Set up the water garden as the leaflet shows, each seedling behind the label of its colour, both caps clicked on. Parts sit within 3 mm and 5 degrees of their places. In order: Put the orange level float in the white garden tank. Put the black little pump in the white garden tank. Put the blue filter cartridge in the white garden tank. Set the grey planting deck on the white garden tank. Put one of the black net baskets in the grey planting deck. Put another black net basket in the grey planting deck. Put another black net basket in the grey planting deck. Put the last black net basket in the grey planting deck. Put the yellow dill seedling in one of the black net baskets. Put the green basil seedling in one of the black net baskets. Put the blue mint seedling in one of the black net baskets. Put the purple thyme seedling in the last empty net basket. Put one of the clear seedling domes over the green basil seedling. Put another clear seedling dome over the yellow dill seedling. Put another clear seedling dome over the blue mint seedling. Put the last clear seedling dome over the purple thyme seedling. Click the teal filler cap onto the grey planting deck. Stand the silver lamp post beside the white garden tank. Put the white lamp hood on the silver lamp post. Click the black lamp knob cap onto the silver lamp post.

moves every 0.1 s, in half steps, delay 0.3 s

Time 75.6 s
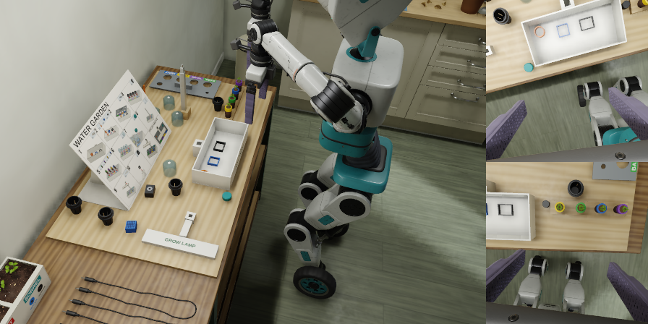C545 R528713599500600500534500594128e582659651 L526708518500600500534500594128e565649454

hold
B499500503
B498500509
B495500518
B492500528
B490500537
R501500498 B488499545
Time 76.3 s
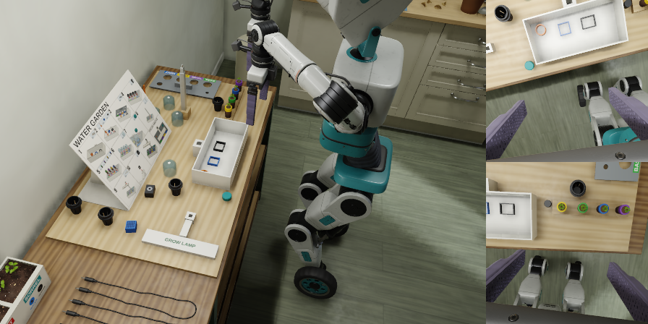C545 R528713597500600500532500595128e581659650 L527708516500600500532500595128e567649453

R499500498 L501500498 B486499552
B484499559
B483499565
B481499570
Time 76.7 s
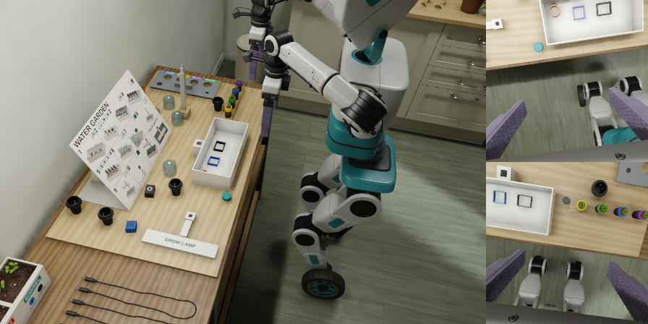C545 R528714583500600500520500598128e575659643 L537708502500600500520500598128e582649446

B480499574
L502500499 B479499577
B479498578
B479498579
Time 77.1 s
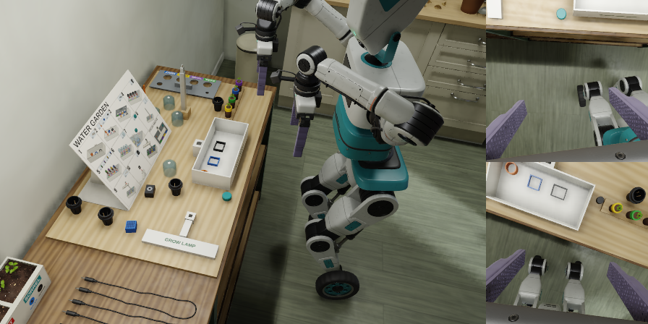C545 R532714560500600500500500600128e566659628 L558708482500600500500500600128e612649437

R500500500 B479498579
B479499578
B480499576
B481499572
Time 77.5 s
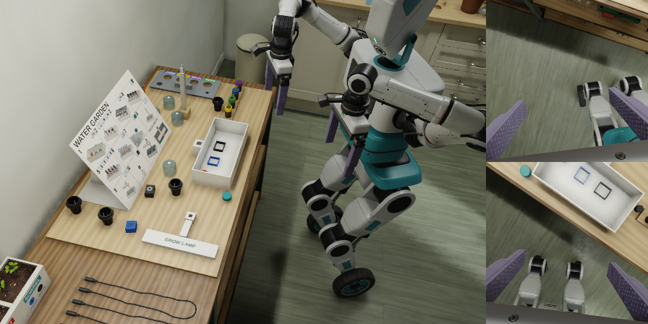C545 R543713534500600500476500597128e560659609 L587708465500600500476500597128e650649434

R499500502 B482498567
B483499561
B485499555
L498500499 B487499548
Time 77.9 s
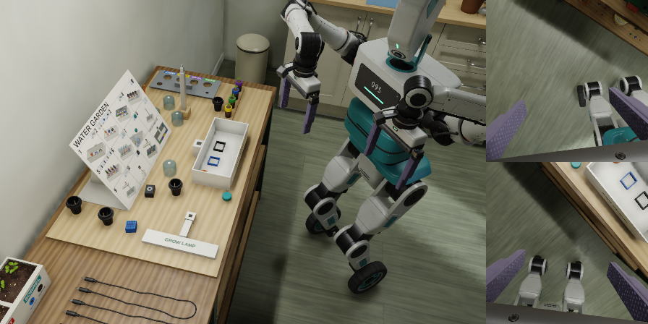C545 R559713513500600500454500589128e558659589 L618708455500600500454500589128e687650440

B490500540
R498500501 B492500532
L498500499 B494500523
B496500514
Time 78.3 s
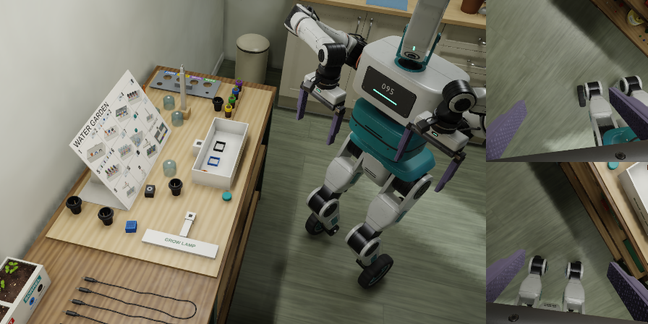C545 R573713501500600500440500580128e560659575 L640708454500600500440500580128e712649450

R497500503 L498500501
B507500499
B518500496
B529500494
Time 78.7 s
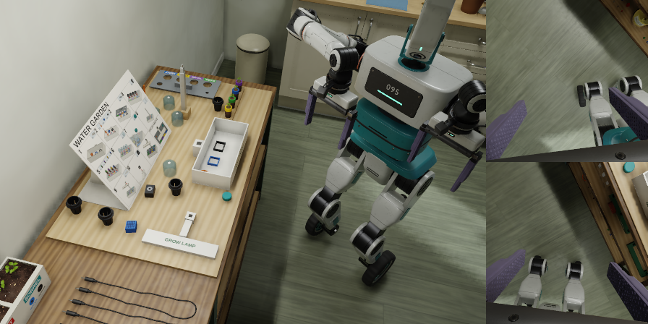C545 R579713497500600500435500576128e561659568 L648708454500600500435500576128e723649456

B538500492
L498500499 B547499491
B555499490
R499502498 B560499489
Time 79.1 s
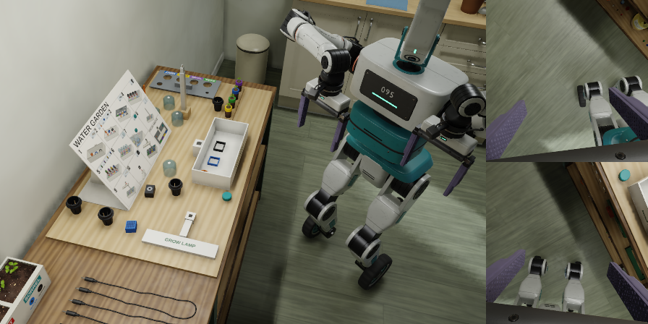C545 R571713492500600500437500577128e556659566 L640708448500600500437500577128e716649451

B563500488
B565500487
B564499487
B562499488
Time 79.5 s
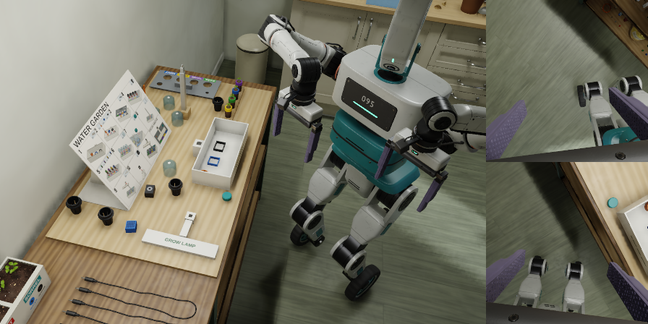C545 R549713480500600500439500579128e537659554 L616708433500600500439500579128e695649435

B557499489
B551499490
B542500491
B533500493
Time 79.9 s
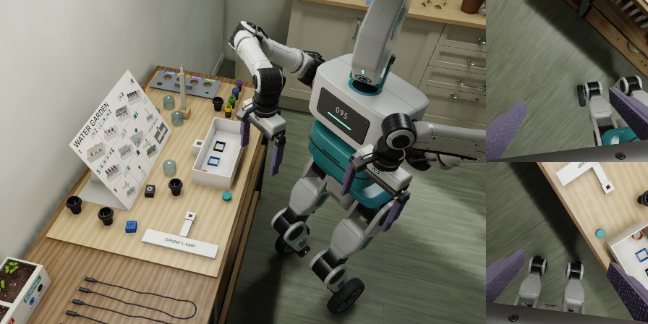C545 R524713466500600500442500582128e515659541 L589708418500600500442500582128e667649416

B523500496
B512500498
hold
hold
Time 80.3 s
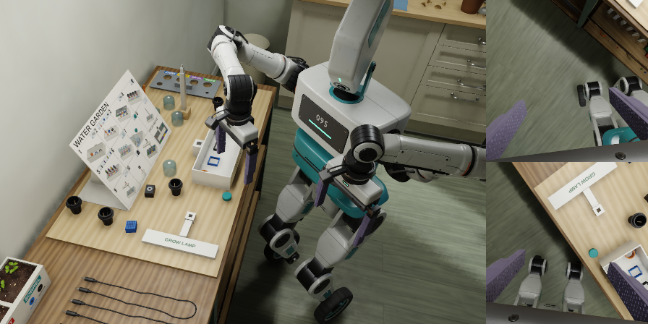C545 R508714459500600500444500583128e500659533 L572708408500600500444500583128e648649403

hold
hold
hold
hold
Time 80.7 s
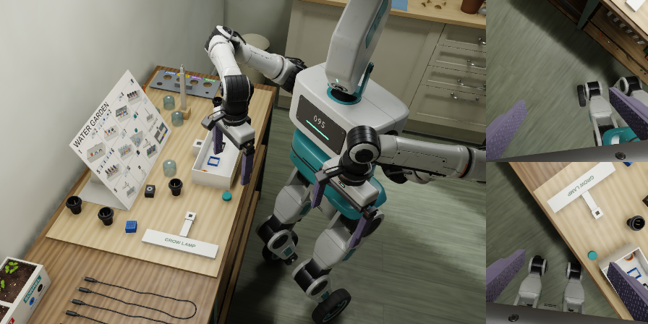C545 R507713458500600500444500583128e497659532 L571708408500600500444500583128e645649401

hold
R482498532501518498460
R463498568504538495460
R448496595502550492460
R443496606502556492500e479504604
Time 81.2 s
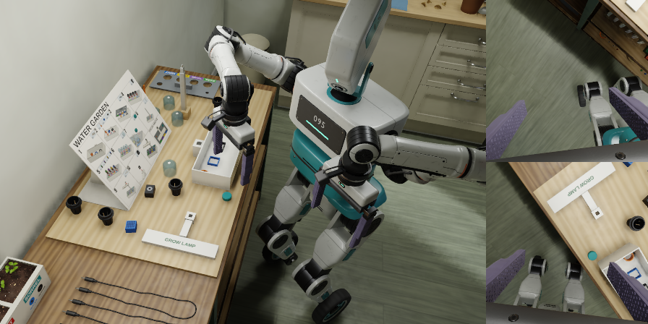C545 R507713458500600500444500583128e497659532 L571708408500600500444500583128e645649401

R444496609502558492460e487506607
R442496608503558490460e492514604
R442496608503558490460e499520602
R441496607500560492479e506524598
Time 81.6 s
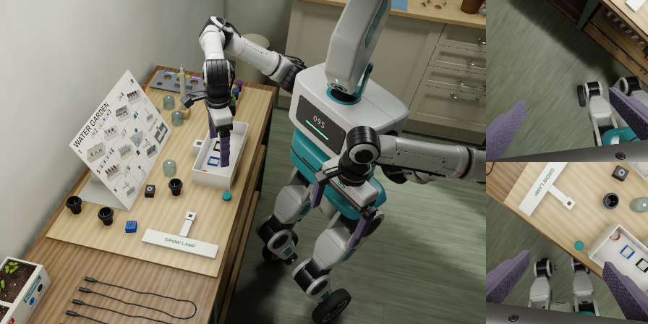C545 R497713477505600500477501597102e492660551 L571708408500600500444500583128e645649401

R441494606500560492500e511528595
R441494606498558491500e515530588
R439496605498558493500
R439496605497558495500
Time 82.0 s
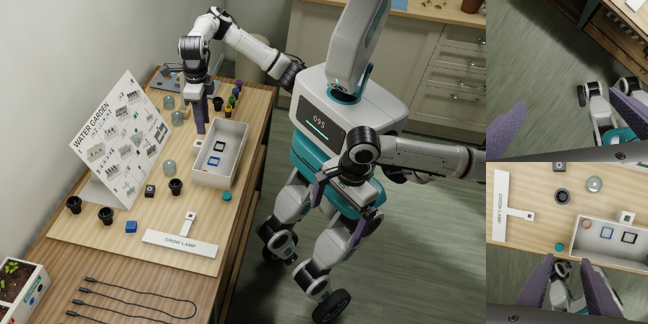C545 R484712501511599496522501597042e492665574 L571708408500600500444500583128e645649401

R439494605497558495500
R439494605495558494500
R437496604495560494500e526530552
R435496604495560496500e525526543
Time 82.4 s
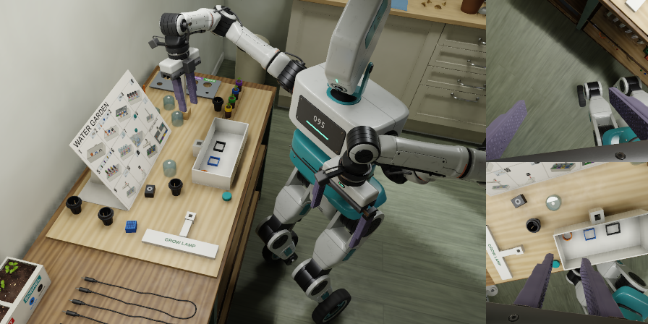C545 R471711524514598488563501578042e496673593 L571708408500600500444500583128e645649401

R435494604494558498500e521524535
R435494606494558498500e519522529
R433496605494560500500e513516521
R431498605493560502500e512512516
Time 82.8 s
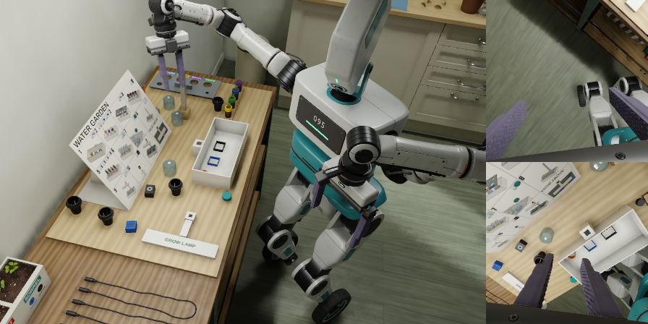C545 R457710548511597477591500542042e501680605 L571708408500600500444500583128e645649401

R431504605493558502500
R433514603493558502500
R438540594495552503500
R443564585496546505500
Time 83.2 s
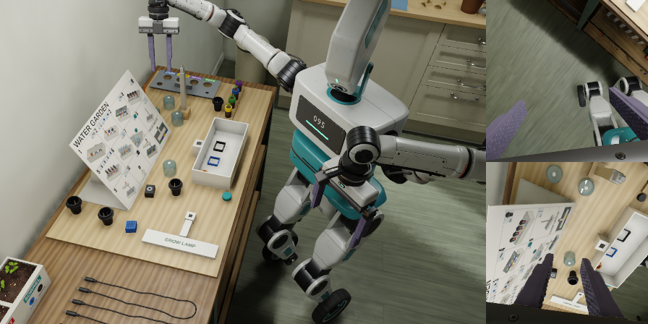C545 R443709571500595468600499497042e505684610 L571708408500600500444500583128e645649401

R447580578498542506500
R450588575498540506500
R453592574496540505500
R455590572496538505500
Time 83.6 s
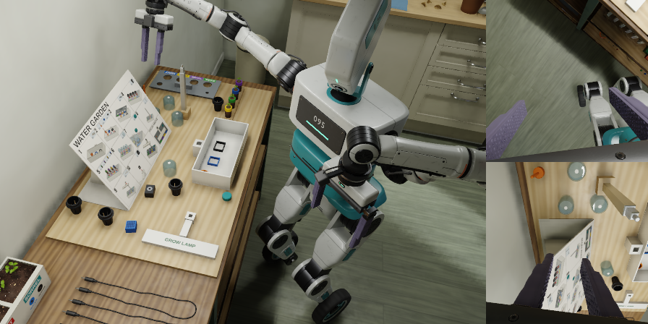C545 R430718592486593466591499458042e506689613 L571708408500600500444500583128e645649401

R461578561498532506500
R467560547499526504500
R480534525499516502500
R491510508501504502500
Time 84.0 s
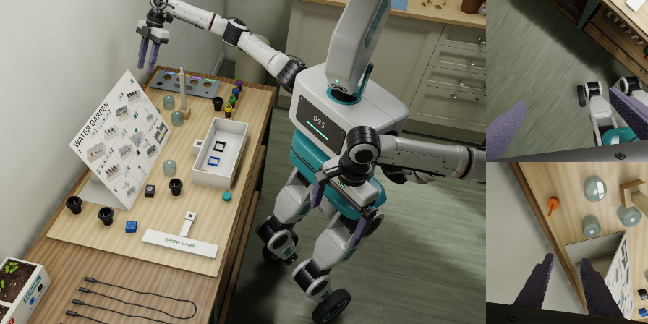C545 R420738609474591469574499433042e509696616 L571708408500600500444500583128e645649401

hold
hold
hold
R500528506
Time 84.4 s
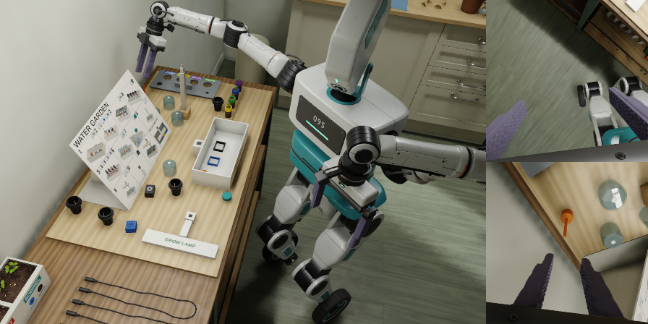C545 R415747615469591472565499424042e509697616 L571708408500600500444500583128e645649401

R501556511
R502572515
R501570511
R500558506
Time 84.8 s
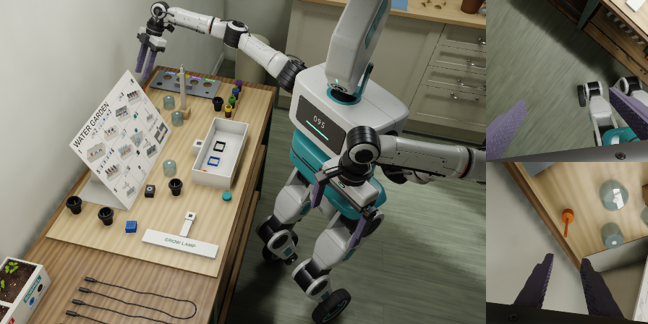C545 R415749616468591472566500425042e509698616 L571708407500600500444500583128e645649401

R499542502
R500522500
hold
R500500500
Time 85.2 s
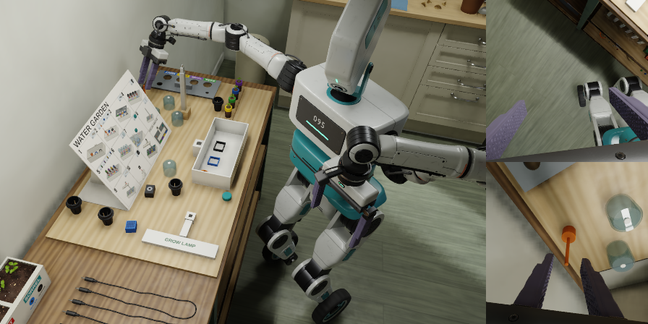C545 R416763618468591472566500424042e509700617 L571708408500600500444500583128e645649401

R500500500500500500465
hold
hold
hold
hold
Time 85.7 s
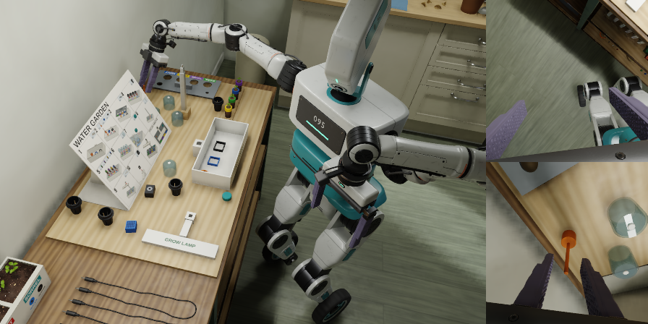C545 R416766618468591472566500425042e509700617 L571708408500600500444500583128e645649401

R500500500500500500497
hold
hold
R500500500500500500509
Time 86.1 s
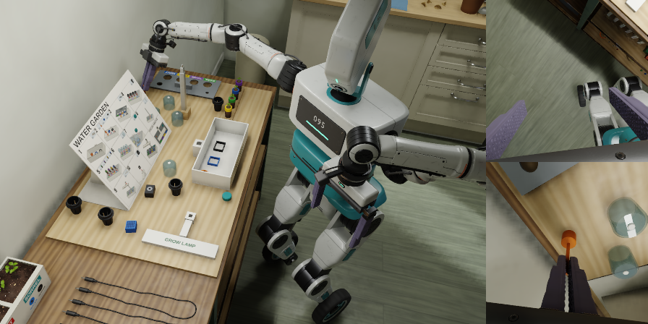C545 R416766618468591472566500425006e509700617 L571708408500600500444500583128e645649401

hold
hold
hold
hold
hold
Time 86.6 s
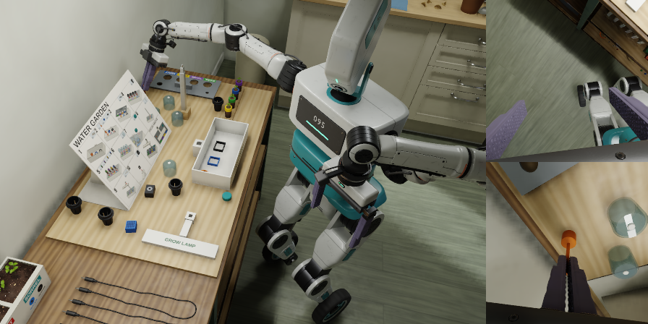C545 R416766618468591472566500425005e509700617 L571708408500600500444500583128e645649401

R512470481500486500500
R525440457500472500500
R537424440500458500500
R547420426498448499500
R557428415499440498500
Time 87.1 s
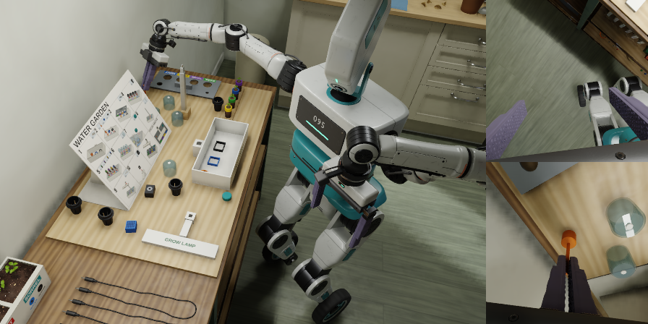C545 R417764617469591471569500427005e510700617 L571708408500600500444500583128e645649401

R563438408499432498500
R564444404499428498500
R565450403499428498500
R567458401499428498500
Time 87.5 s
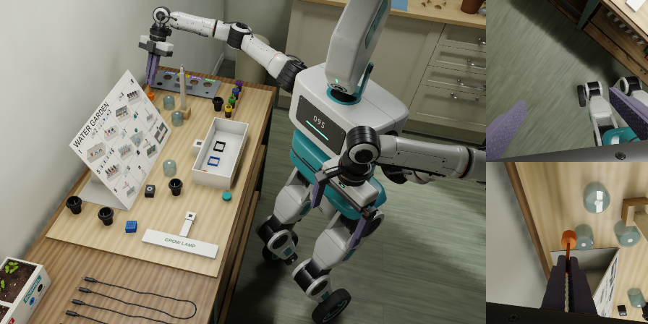C545 R426747601481591462590501457005e512700619 L571708408500600500444500583128e645649401

R569470404499426498500
R569490404499424498500e479478479
R567508401499426498500e480476477
R567516401499430498500e480480477
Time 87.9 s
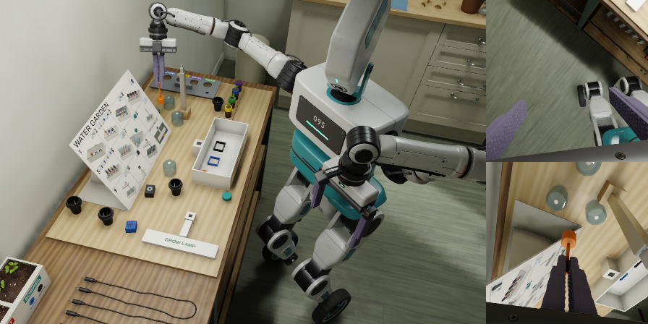C545 R440736580504591458600500510005e509697616 L571708408500600500444500583128e645649402

R567518401498440499500e475484474
R566518399498462499500e481490480
R564518398499484498500e489490486
R563516396
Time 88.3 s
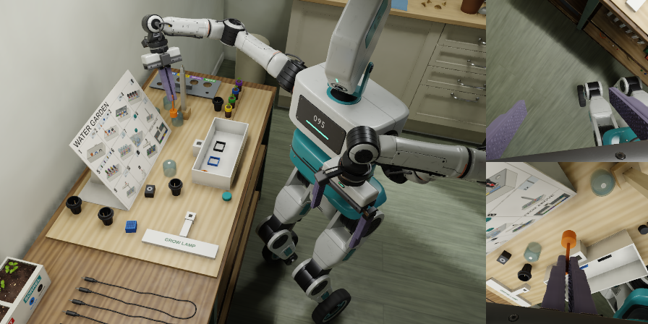C545 R455736559525591467579500561005e504693612 L571708408500600500444500583128e645649401

R563516394
R563516394
R561516395
R552514409
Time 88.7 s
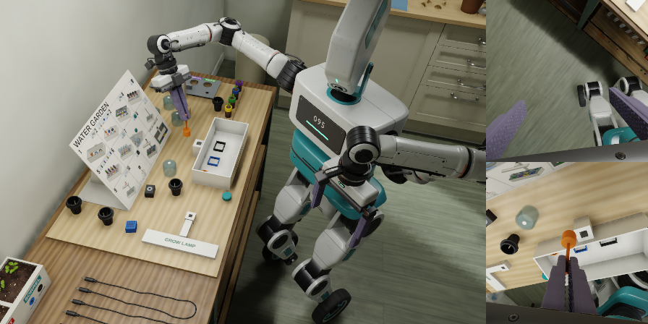C545 R469740537531591473567499574005e501690608 L571708408500600500444500583128e645649402

R542512429e483482472
R525506459
R508502486498502499500
hold
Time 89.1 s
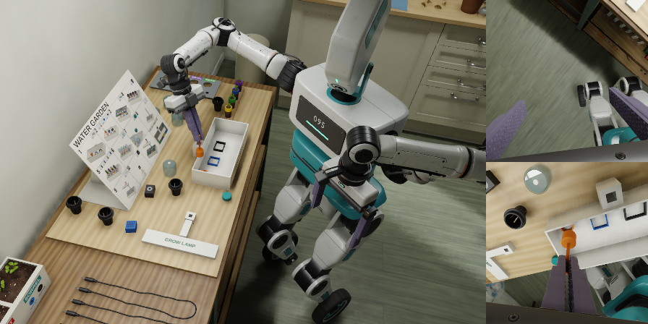C545 R482743516531591473567499574005e496687600 L571708407500600500444500583128e645649402

hold
R497522510
R495544517
R496556513
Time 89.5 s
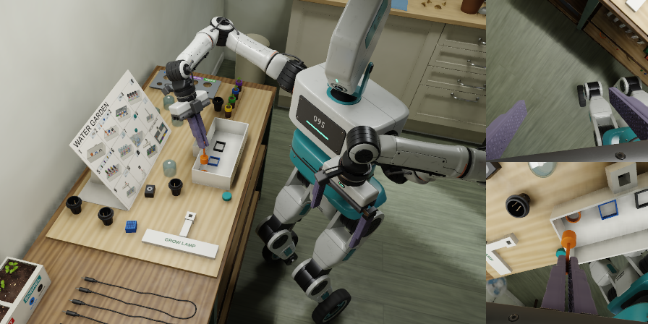C545 R485744511531591472568500574005e495685598 L571708408500600500444500583128e645649401

R497560503
R500560500
R500554500
R500540500
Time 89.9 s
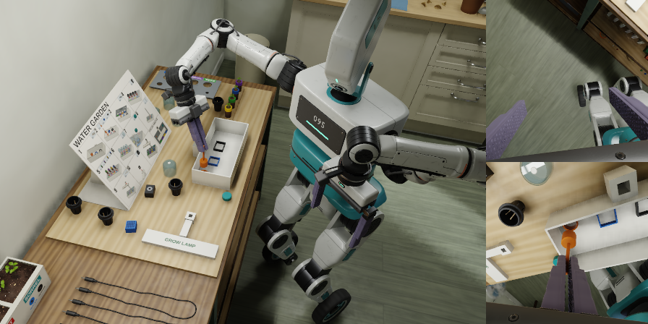C545 R484752513532591472568500574005e495689600 L571708408500600500444500583128e645649401

R498528499
R500514500
R500504500
hold
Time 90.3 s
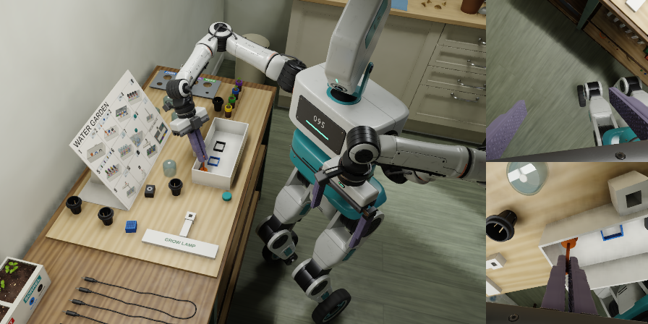C545 R484764513532591472568500574005e494692600 L571708408500600500444500583128e645649401

hold
R500500500
hold
hold
hold
R500500500500500500517
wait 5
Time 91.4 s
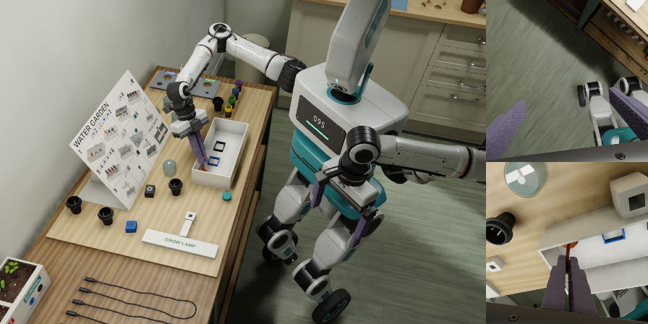C545 R484765513531591472568500574005e494692600 L571708408500600500444500583128e645649401

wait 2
R500470500
R492446498501496502540
R452462479507478511540
R410498458515458521540
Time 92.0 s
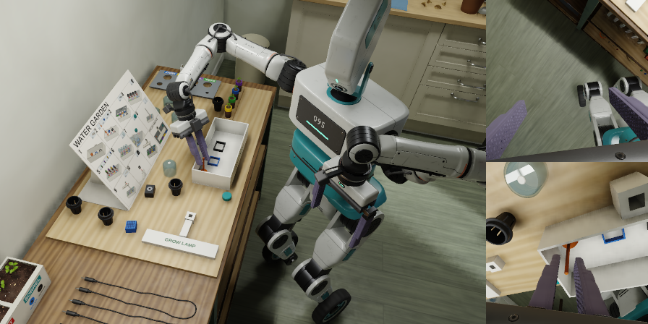C545 R484765513531591472568500574022e494692600 L571708408500600500444500583128e645649401

R391526446517450526540e448470367
R387544445515448527539
R386550447512448531500
R388552448507450531500
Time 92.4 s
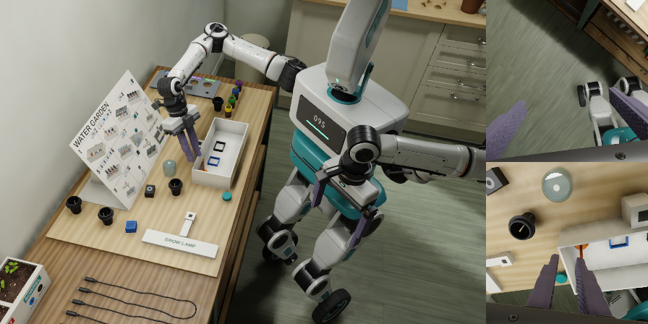C545 R474758509528594481555501584037e489687588 L571708408500600500444500583128e645649401

R402546452504456528500
R422536462501466523500
R454520480499480516500
R483508493
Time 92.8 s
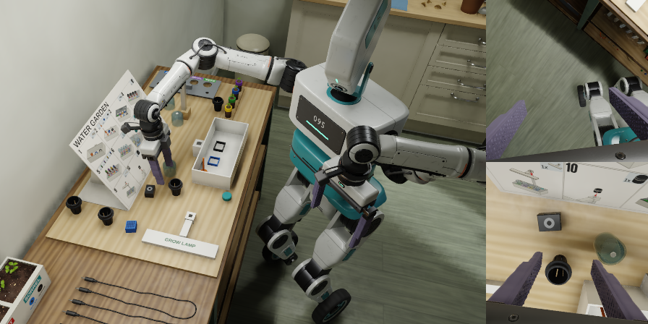C545 R449768497511599498519500598076e482688561 L571708408500600500444500583128e645649401

hold
hold
R498520501
R498538501502500501500
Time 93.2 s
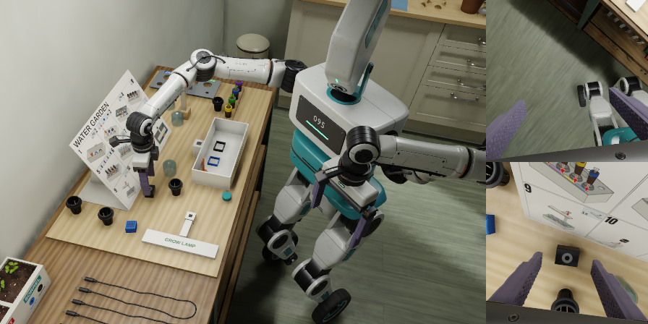C545 R439773491500600500502500600076e481691552 L571708408500600500444500583128e645649401

R499540502
R500530500
R500518500
hold
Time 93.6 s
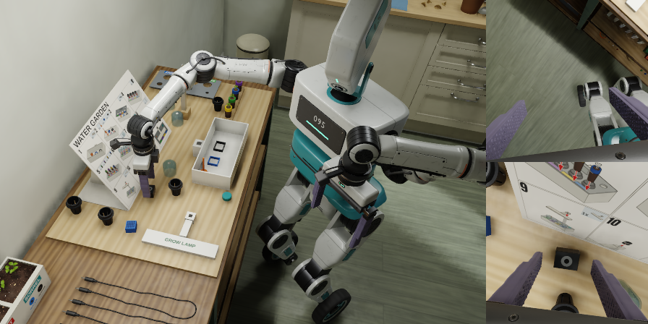C545 R439777492500600500502500600076e481693551 L571708408500600500444500583128e645649401

hold
R500500500500500500460
hold
hold
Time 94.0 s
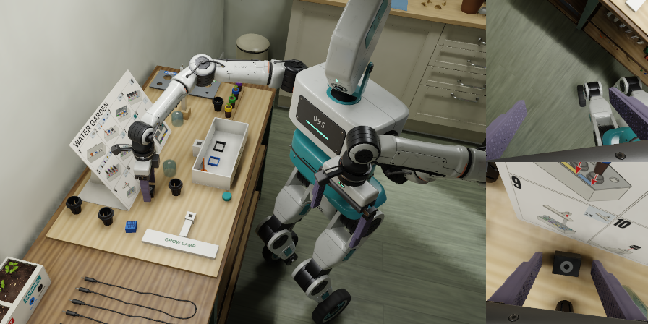C545 R439781492500600501502499600076e481695551 L571708408500600500444500583128e645649401

hold
hold
hold
hold
R500500500500500500496
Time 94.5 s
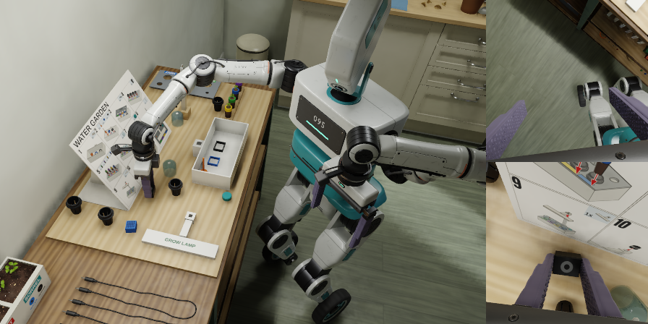C545 R439781492500600500502500600039e481695551 L571708408500600500444500583128e645649401

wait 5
R521464500500498500500e502470515
R544430499500492500500e505448533
R565416499500488500500
R580426499501486498500
R586452499501484498500
R582476499501486498500
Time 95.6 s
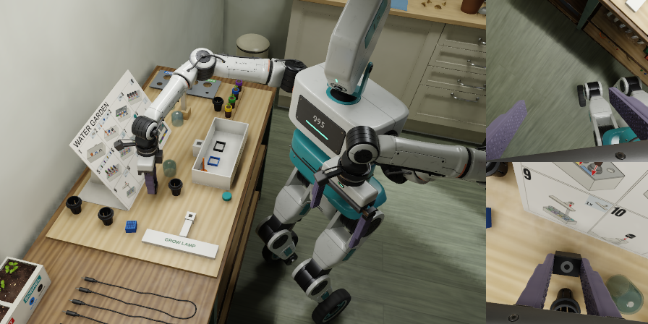C545 R443774491499600500499500600039e481689554 L571708408500600500444500583128e645649401

R550492500501492498500
hold
hold
hold
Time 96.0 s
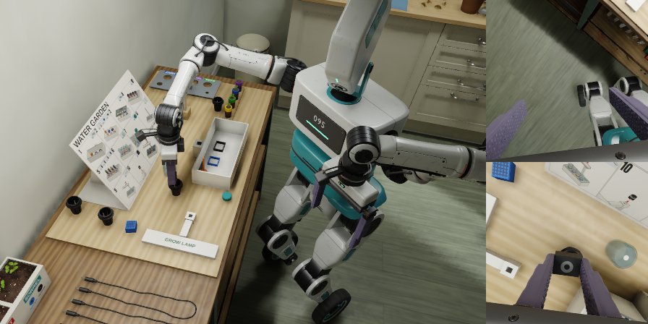C545 R461763491499600500488500599039e483682562 L571708408500600500444500583128e645649401

B500500499
B500500493
B500500481
R499500502 B500500467
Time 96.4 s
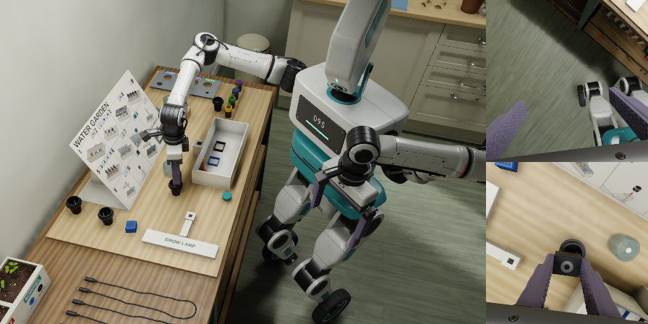C545 R463763491500600500487500599039e483682562 L571708408500600500444500583128e645649401

L498500501 B500500454
B500500443
R499498502 B500500436
B500500431
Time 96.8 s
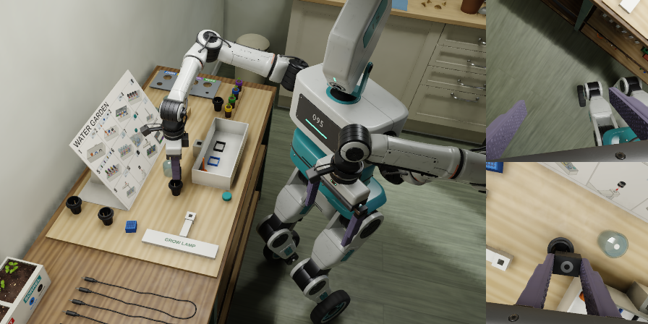C545 R462763499500600501493499600039e486682569 L565708409500600500449500586128e639649399

L499500502 B500500428
B500500427
B500500430
B500500436
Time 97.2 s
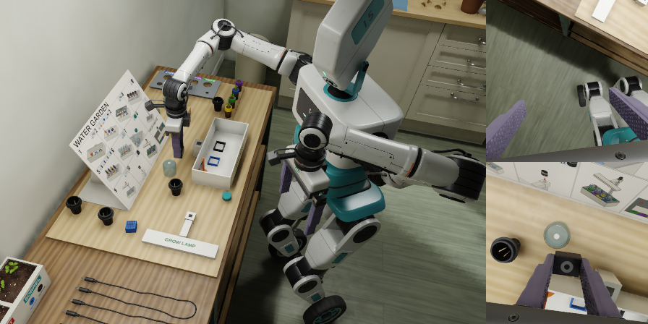C545 R462762526500600500512500599039e499682590 L546708418500600500467500594128e616649394

B500500445
L501500498 B500500455
R501500498 B500500467
L501500498 B500500481
